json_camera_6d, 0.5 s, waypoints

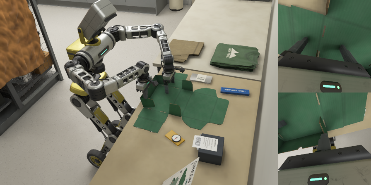R 39 22 1524, 10 76 64, -46 61 -65, 0. L 204 -40 1696, 13 77 62, -41 61 -67, 107. Base. Camera 1889, -10 -76 -64
{"right": {"position": [0.039, 0.022, 1.524], "rotation": [0.883, 0.225, -0.411, -0.457, 0.609, -0.649], "gripper": 0.000}, "left": {"position": [0.204, -0.040, 1.696], "rotation": [0.901, 0.170, -0.399, -0.413, 0.614, -0.672], "gripper": 0.107}, "base": [0.000, 0.000, 0.000]}

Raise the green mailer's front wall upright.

{"right": {"position": [0.050, 0.033, 1.525], "rotation": [0.885, 0.229, -0.406, -0.456, 0.604, -0.653], "gripper": 0.000}, "left": {"position": [0.204, -0.029, 1.710], "rotation": [0.802, -0.045, -0.596, -0.451, 0.609, -0.652], "gripper": 0.108}, "base": [0.000, 0.000, 0.000]}
